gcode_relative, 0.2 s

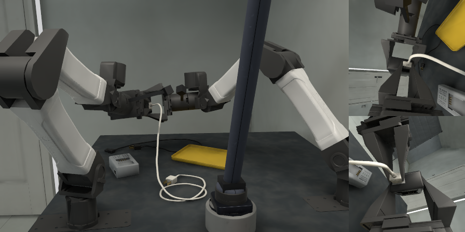R 403 165 184, 0 100 -5, 31 5 95, 65. L 368 147 183, 91 -30 -28, -31 -5 -95, 19. Camera -569 170 363, 97 -10 -22, -11 -99 -2

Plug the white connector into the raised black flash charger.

T1 G91 G1 X0.7 Y-0.5 Z-2.1 A-0.4 B0.0 C-0.1 S54.6
T2 G91 G1 X0.7 Y-0.6 Z-1.9 A0.0 B0.2 C0.0 S14.2
